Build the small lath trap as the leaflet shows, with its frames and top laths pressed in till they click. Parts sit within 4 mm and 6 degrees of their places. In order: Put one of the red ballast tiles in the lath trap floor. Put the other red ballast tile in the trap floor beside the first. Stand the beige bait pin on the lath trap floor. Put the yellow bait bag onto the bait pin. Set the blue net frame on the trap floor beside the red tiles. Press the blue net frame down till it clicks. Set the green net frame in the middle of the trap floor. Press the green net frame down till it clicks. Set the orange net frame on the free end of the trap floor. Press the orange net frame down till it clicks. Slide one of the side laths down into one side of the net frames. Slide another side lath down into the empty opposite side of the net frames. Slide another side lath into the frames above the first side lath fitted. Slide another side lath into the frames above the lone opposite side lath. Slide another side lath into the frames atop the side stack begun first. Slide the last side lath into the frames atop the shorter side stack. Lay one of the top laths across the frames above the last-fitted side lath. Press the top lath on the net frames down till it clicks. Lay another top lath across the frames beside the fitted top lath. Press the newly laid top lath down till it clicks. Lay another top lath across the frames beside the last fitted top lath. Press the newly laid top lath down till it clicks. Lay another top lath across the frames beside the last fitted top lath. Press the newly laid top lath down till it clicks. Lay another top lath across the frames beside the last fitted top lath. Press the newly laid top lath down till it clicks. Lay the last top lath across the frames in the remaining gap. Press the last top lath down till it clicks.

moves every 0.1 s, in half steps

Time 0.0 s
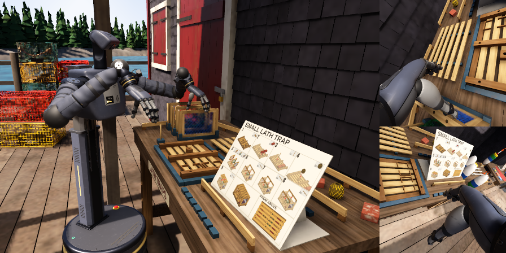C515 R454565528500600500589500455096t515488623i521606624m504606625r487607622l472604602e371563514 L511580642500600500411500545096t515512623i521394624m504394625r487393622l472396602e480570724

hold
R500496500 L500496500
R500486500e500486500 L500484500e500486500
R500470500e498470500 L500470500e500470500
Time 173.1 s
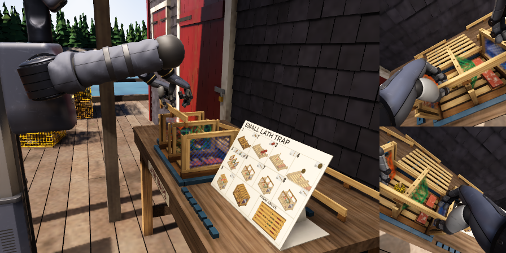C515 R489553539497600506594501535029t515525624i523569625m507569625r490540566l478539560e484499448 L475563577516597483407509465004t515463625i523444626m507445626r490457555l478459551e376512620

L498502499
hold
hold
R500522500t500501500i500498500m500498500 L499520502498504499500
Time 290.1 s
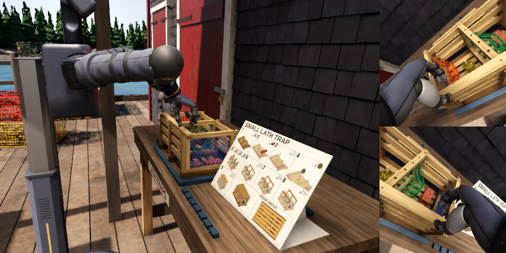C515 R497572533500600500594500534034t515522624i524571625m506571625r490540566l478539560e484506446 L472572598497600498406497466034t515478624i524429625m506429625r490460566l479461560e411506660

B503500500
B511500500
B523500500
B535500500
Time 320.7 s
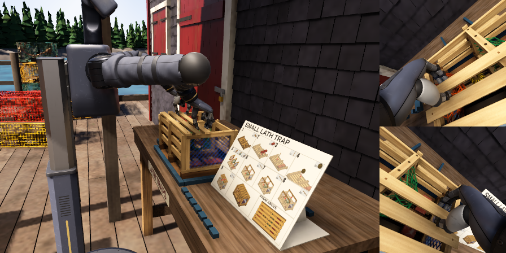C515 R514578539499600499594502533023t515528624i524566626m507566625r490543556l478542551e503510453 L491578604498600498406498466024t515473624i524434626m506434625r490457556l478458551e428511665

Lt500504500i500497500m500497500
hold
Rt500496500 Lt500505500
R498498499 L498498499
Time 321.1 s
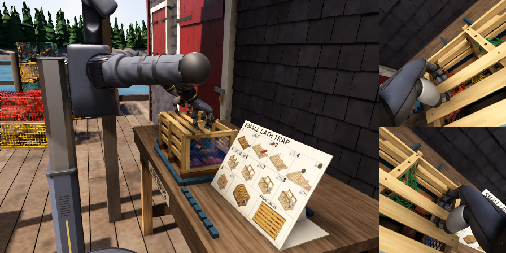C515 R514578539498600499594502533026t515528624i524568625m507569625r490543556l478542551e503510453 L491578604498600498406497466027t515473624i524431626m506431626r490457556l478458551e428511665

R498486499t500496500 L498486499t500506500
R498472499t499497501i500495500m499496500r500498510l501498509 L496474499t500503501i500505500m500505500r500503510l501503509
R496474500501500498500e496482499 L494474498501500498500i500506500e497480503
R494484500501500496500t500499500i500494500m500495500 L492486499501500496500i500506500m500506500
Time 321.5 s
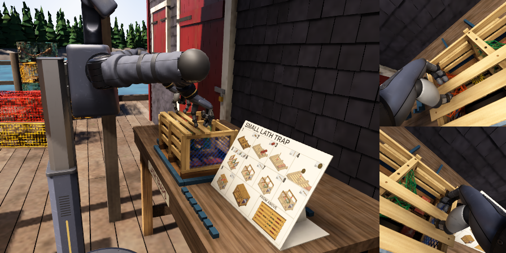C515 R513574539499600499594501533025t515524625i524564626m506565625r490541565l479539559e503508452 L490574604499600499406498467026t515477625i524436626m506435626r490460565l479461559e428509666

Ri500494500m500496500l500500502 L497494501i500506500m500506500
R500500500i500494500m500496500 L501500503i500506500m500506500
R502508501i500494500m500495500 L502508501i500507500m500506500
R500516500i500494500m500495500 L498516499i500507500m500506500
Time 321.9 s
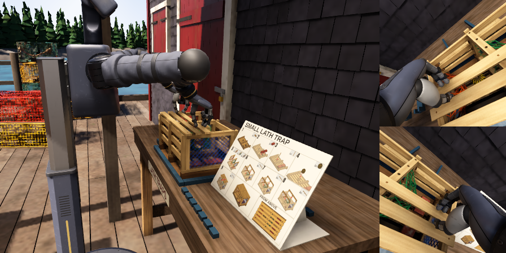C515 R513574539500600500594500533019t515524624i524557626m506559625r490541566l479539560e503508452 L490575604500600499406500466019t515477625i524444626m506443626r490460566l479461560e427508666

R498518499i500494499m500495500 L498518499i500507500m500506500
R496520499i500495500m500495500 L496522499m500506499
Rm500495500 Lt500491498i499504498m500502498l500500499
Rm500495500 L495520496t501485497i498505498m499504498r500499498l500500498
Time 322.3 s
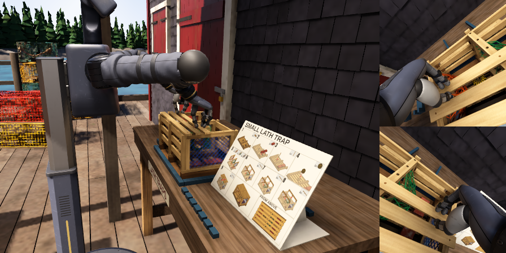C515 R514575539502600501594498533014t515524624i524552626m506553625r490541566l479539560e503509453 L491575604502600499406501466009t515472624i524448626m506449624r490460566l479461559e427509666

R494520498t500505500i499497499m500499500 Lt501482495i498508496m499505497r500500497l500500497
Rt501510499i499495498m500498498r500500498l500500498 Lt501487497r500500497l501500497
Rt501515497i498493497m500496497r500500497l501500497 Li498508497m500503499r500500497
Rt501515496i498492497m499494497r500500497 Lt500498500i498506498r500500497l501499498
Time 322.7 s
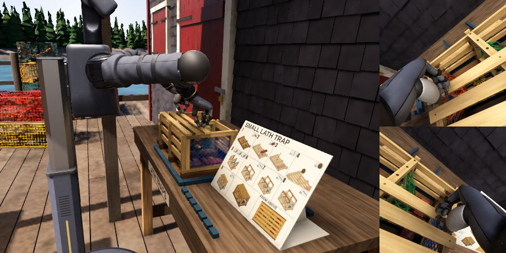C515 R514575540502600501594498533000t516536622i524550625m506549623r490541564l479539558e503509452 L491575604502600499406501466000t516460621i523450625m506452623r490460562l479461556e427510666

Rr500500497l501501497 Lt499506502i500502500m501499502r500500497l500500498
Rt500505499m500497499r500500497 Lt499505502r500500497l500500498
R491516496l500500498 Ll500500499
R491510496t500501500i499498498m500502500r501500500l501500500 L493510497t500502501i500498500m500497501r500499501l500500501
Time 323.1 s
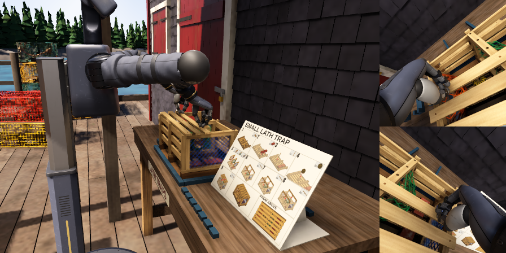C515 R514575540502600501594498533000t516540622i524550625m506547623r490541561l479540555e503509452 L491575604502600499406501466000t515464623i524450626m507451625r490460559l479460554e427510666

R493500497t499496502i500505500m500509502r500500502l501499502 L493498497t500503501i501493500m500492501r500500502l500500503
R494486498t499492503i501512501m501514503l500499504 L495480496t500503501i501488501m500488501r499499505
R502474501t499494502i501510500m501511502r500500502 L502462501t500501501i500493500m500492500r500500504
R522474511499498502500t500488501i500515500m500514501r500500502 L523462513t500508500i499488500m500488500r500499503l500500502
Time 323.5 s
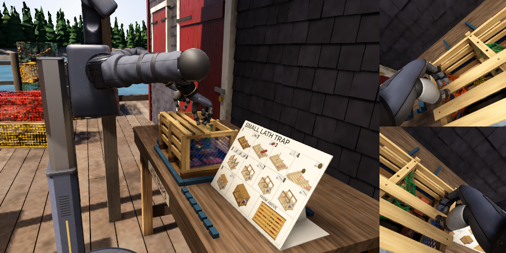C515 R514571540500600500594500534012t515533624i524560625m507561625r490540563l479539559e502508452 L491570604500600499406499466013t515467625i524440626m507440625r490459564l479460557e427507666

R543484522t500489500i499512500m500511500r500500502l500500501e507484516 L546476525499500502500t500510500i499489499m500489500r500500502e499482497
R558492532499496504500r500500502e509486525 L562498533499498502500l500500502e512492492
R565496537499494504500t500496500i500503500e512492529 L566512535499498502500r500501501e514504493
R555498529499496502500 L549512528499498502500i500499500
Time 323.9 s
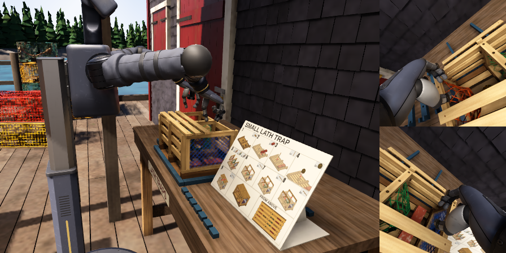C515 R527570546497600499593503537032t515523624i524571625m507570625r490540566l479539559e504505457 L504569611498600498406498465032t515477624i524429625m507430626r490460566l478460559e428506665

R539498520499498502500 L526508515
R517498511 L509502506
hold
hold
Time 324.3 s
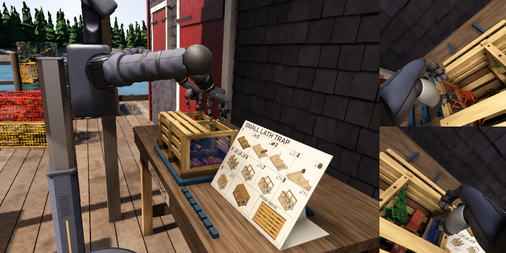C515 R530569548497600498593504537033t515523624i524571625m507571625r490540566l479539559e505505460 L506570613498600498406498465033t515477624i524429625m507429626r490460566l478460559e429507664

hold
hold
hold
R501502498
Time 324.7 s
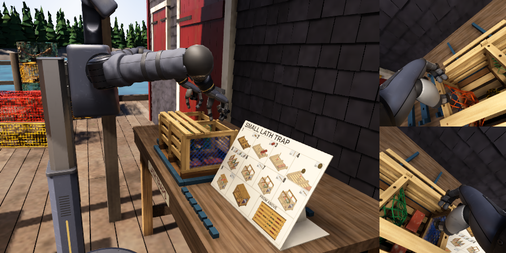C515 R530570548497600498593504537033t515523624i524571625m507571625r490540566l479539559e505505460 L506570613498600498406498465033t515477624i524429625m507429626r490460566l478460559e429507664

hold
hold
hold
B501500499
B509500494
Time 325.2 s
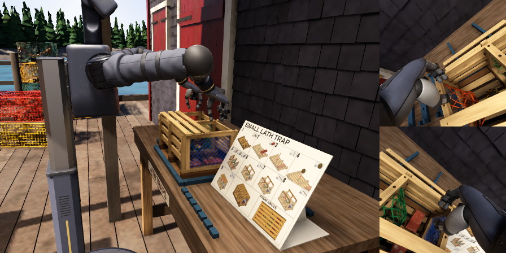C515 R530570548497600498593504537033t515523624i524571625m507571625r490540566l479539559e505505460 L506570613498600498406498465033t515477624i524429625m507429626r490460566l478460559e429507664

B522500486
B531499480
B528499481
B516500490
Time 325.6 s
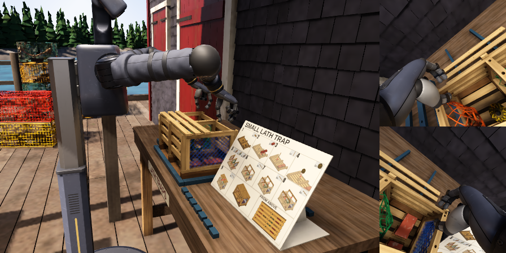C515 R542570545497600498595504532033t515523624i524571625m507571625r490540566l479539559e512505457 L521570611498600498405497470033t515477624i524429625m507429626r490460566l478460559e446507666

hold
hold
hold
hold
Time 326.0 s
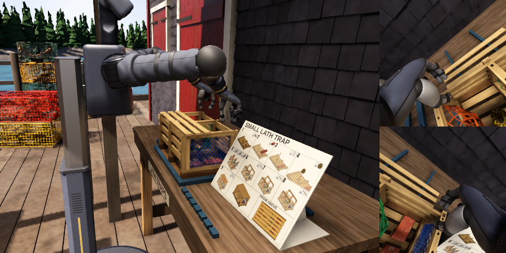C515 R542569545497600499595504532033t515523624i524571625m507571625r490540566l479539559e512505457 L521570611498600498405498470033t515477624i524429625m507429626r490460566l478460559e447506667

hold
hold
hold
hold
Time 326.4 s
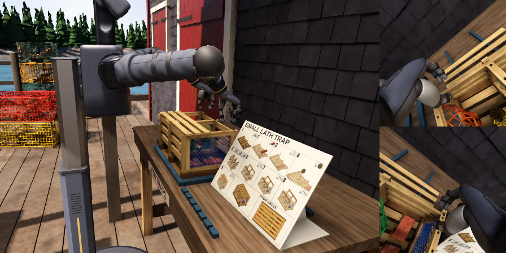C515 R544571545496600498595504532033t515523624i524571625m507571625r490540566l479539559e512506458 L522571611498600498405497470033t515477624i524429625m507429626r490460566l478460559e448507666

hold
R517500512 L516500510
R556512527 L553512524502498501500
R585524541499498502500 L583522536501496503500
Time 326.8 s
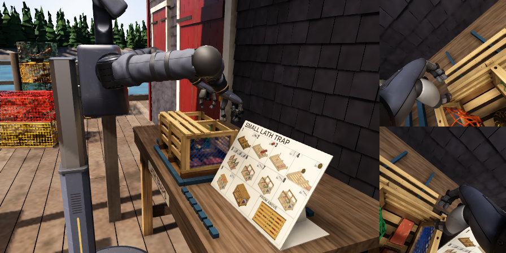C515 R547570547497600499595503532033t515523624i524571625m507571625r490540566l479539559e514507461 L526571613498600499405498470033t515477624i524429625m507429626r490460566l478460559e450508665

R597528545e521512558 L593526542e533512477
R594524547e521512564 L588524545499498502500e535512472
R585524543500498500500e517520567 L579526541e537520470
R578538539e515532568 L574538536500498500500e539530467
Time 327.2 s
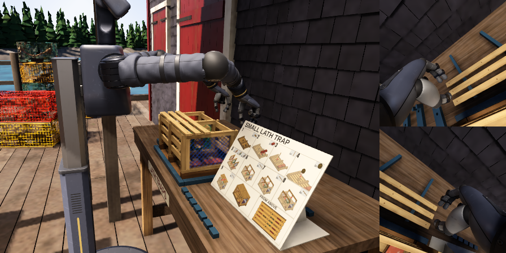C515 R568577557495600498594505533033t515523624i524571625m507571625r490540566l479539559e519510476 L546577622496600499405495468033t515477624i524429625m507429626r490460566l478460559e458511659

R574556536e511544567 L573554533500496500500e540540463
R566578529e506552563 L564574530e536548463
R555590525e501556559 L551588524e532550462
R539596517e497560554 L535596516e527556463
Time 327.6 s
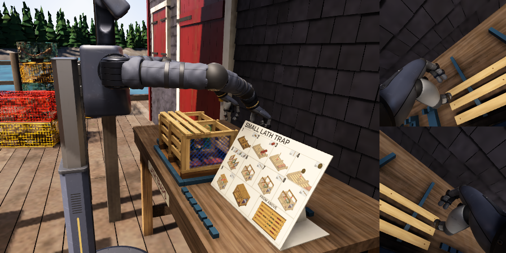C515 R583592564495600498594506534033t515523624i524571625m507571625r490540566l479539559e520521490 L560592629495600498406494466033t515477624i524429625m507429626r490460566l478460559e466521651

R523596512e492560548 L522598510e521558463
R513594506e488560540 L511596506500500500500
R508586503e487554533 L506586502
R504564501e490540524 L504564501
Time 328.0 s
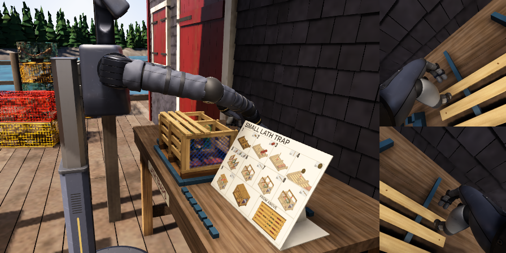C515 R586612566495600498594505534033t515523624i524571625m507571625r490540566l479539559e518534500 L563613630494600498406494467033t515477624i524429625m507429626r490460566l478460559e470533643

R500540500e493526515 L502540501
R498516499e496512505 L500516500
R498504499e499502502
L498498499
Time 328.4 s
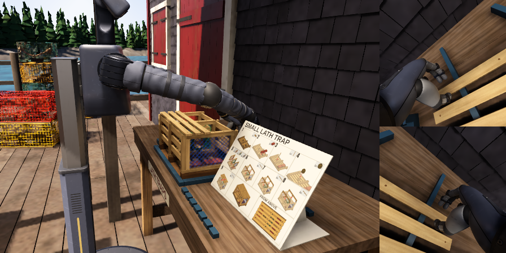C515 R587618566495600498594505534033t515523624i524571625m507571625r490540566l479539559e517537502 L563618630495600498406494466033t515477624i524429625m507429626r490460566l478460559e470537640

hold
hold
hold
R500514500 L500514500
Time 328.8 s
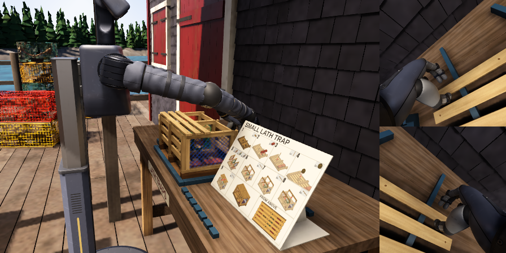C515 R587618566495600498594505534033t515523624i524571625m507571625r490540566l479539559e517537502 L563618630495600498406494466033t515477624i524429625m507429626r490460566l478460559e470537641

R498530499 L500530500
R497532501 L499534497
R500526500 L500526500
R500514500 L500512500
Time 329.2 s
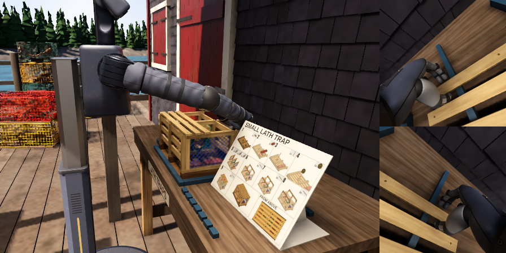C515 R587624566495600498594505534033t515523624i524571625m507571625r490540566l479539559e516541505 L563624630495600498406494466033t515477624i524429625m507429626r490460566l478460559e471541638

L498504499
hold
Rt500504500i500496500m500496500 Lt500495500i500504500m500505500
Rt500505500i500495500m500495500 Lt500494500
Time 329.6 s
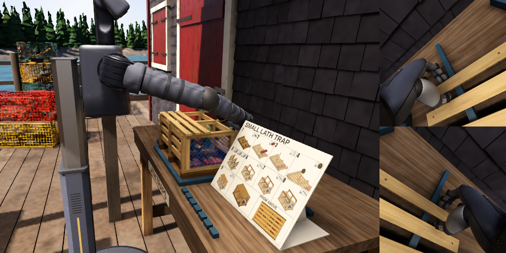C515 R586625566496600498594505534031t515523624i524570625m507570625r490540566l479539559e516542505 L563625630495600498406495466031t515476624i524430625m507430626r490460566l478460559e471541638

Ri500495500m500495500 Li500505500m500506500
Rt500504500i500495500m500495500 Lt500495500i500505500m500506500
Rt500499500i500495500m500495500 Lt500500499i500505500m500501500
Rt500503499i500498499m500499499 Lt500495499i500501500m500503499
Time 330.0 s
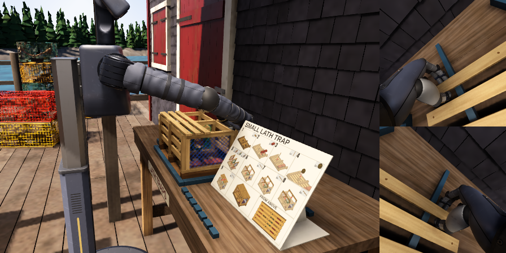C515 R587625566496600498594505534024t515526625i524564626m507564626r490540566l479539559e516542505 L563625630495600498406495466024t515474625i524435626m507435626r490460566l478460559e471541638

Rt501512497i499496498m499497498r500500498l500500498 Lt501487496i499503498m499506497r500500498l500500499
Rt502521494i499494498m499494497r500500497l501500497 Lt502479494i499507497m499509496r500500497l501500497
Rt502520494i498491498m499492497 Lt502479493i499509497m499510495r500500497
Ri498490497m500491496r500500497l501501497 Lt502480494r500500497l501499498
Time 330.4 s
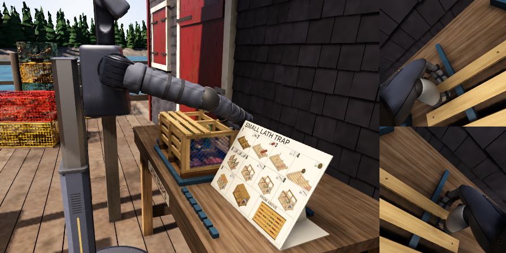C515 R587625566496600498594505534021t515529624i524565625m506565625r490540563l479539557e516542505 L563625630495600498406494466021t515471624i524435625m506435625r490460563l479460557e471541638

Rr500500497 Lm500510496r500500497l500500498
Rl500500498 Lr500500497l500500498
Rm499491497r500500497l500500498 Lr500500497l500500498
hold
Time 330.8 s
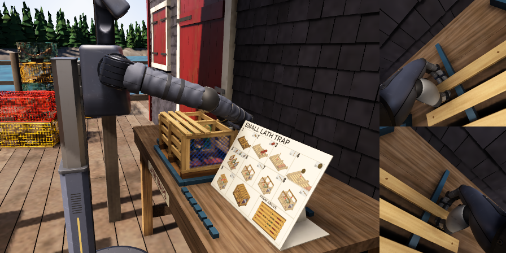C515 R587625566496600498594505534021t515528624i523564625m506564625r491540560l479540554e516542505 L563625630495600498406494466021t515471624i524435625m507435625r490460560l479460554e471541638

Rr500501497l500501498 Lr500499498l500499498
R500498500
R499498502
Rt501519494r499501499l500501499 Lr499499498l500499498
hold
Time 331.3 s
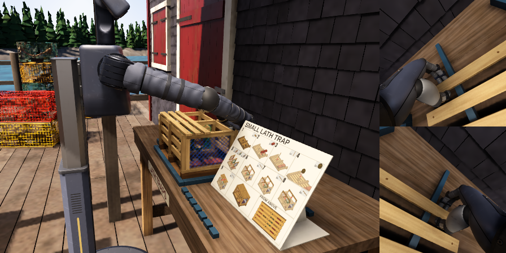C515 R587625566496600498594505534021t515528624i523564625m506564625r490542557l479541552e516542505 L563625630495600498406494466021t515471624i524435625m507435625r490459557l478458551e471541638

R500498500
Rr500501499 Lr500498499
R500484500 L500484500
R500458500 L500458500
R492432497 L494432498
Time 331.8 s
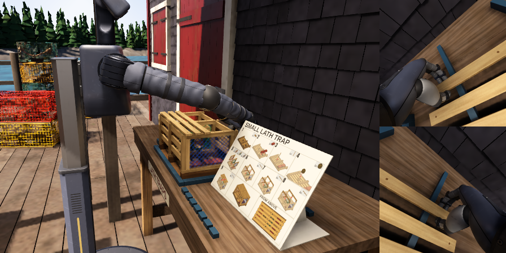C515 R587620566496600498594505534021t514528624i523564625m506564625r490542556l478541551e517539503 L563621630495600498406494466021t515471624i524435625m507435625r490457556l478458551e470539640

R481418494e518440453 L483418494e485442544
R468414487e517434443 L467412487e480436548
R453412482e512436434 L451412481e469438555
R442414478e505440430 L442414478e463444553
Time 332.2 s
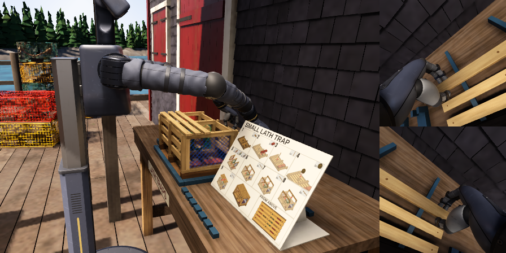C515 R580602564496600498594504533021t514528624i523564625m506564625r490542556l478541551e520526490 L557602628495600498406495466021t515471624i524435625m507435625r490457556l478458551e465526651

R436414476e501442435 L438414477e464446545
R435416474e493446439 L437416474e463448542
R437416474e492448442 L435416474e464452532
R436418476e488450447 L434418476e463454530
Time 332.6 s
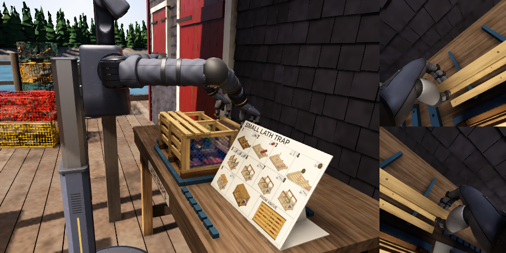C515 R566583558496600498594504534021t514528624i523564625m506564625r490542556l478541551e519513476 L543584623496600499406495466021t515471624i524435625m507435625r490457556l478458551e457514660

R436416476e487452451 L434418476e462454525
R427430473e484460453 L429430474e463462523
R415452469e482472452 L417450470e463472523
R408478467e482484454 L408476465e465484522
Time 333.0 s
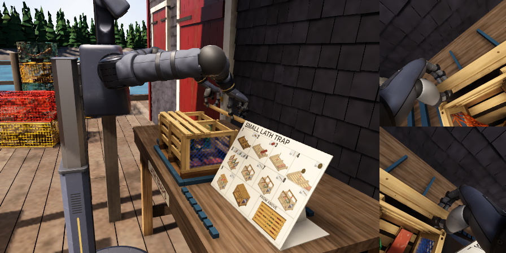C515 R550569552496600498594504533021t514528624i523564625m506564625r490542556l478541551e516505466 L527569617496600498406495466021t515471624i524435625m507435625r490457556l478458551e448506666

R408498467e484494459 L406498466e468494519
R413508471e486500466 L412510468e475504517
R422512474e490502473 L423514472e481504513
R437516479e492506480 L437516479e489504509
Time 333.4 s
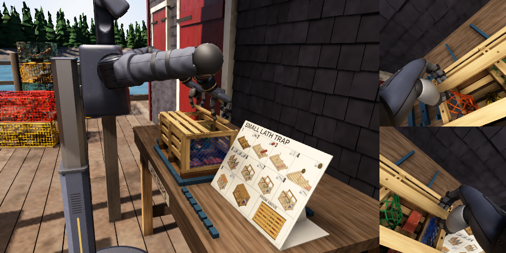C515 R531569546496600498594504533021t514528624i523564625m506564625r490542556l478541551e512504458 L508569610496600498406495466021t515471624i524435625m507435625r490457556l478458551e442506670

R453518484e497508491 L453518484
R468520489e499508496 L470518490
R485518495 L485518495
R494512498 L494512498
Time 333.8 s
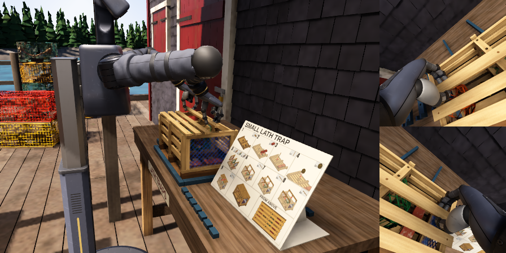C515 R523573543496600498594505533021t514528624i523564625m506564625r490542556l478541551e512506457 L500573608495600498406495466021t515471624i524435625m507435625r490457556l478458551e441507670

R498504499499498502500
R500500500
hold
hold
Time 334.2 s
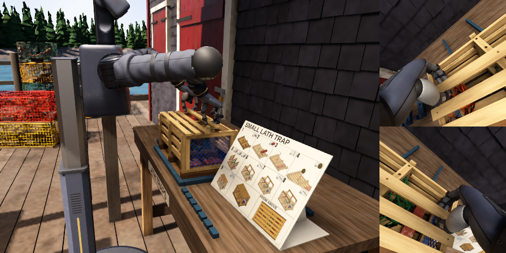C515 R523574543495600498594505534021t515528624i523564625m506564625r490542556l478541551e512506457 L500574607495600498406494466021t515471624i524435625m507435625r490457556l478458551e441508670

R500502500 L500502500501500498500
R500502500503500499500
R498504499503500497500 L499502497501498498500
R498504499501500496500 L499502497501498496500
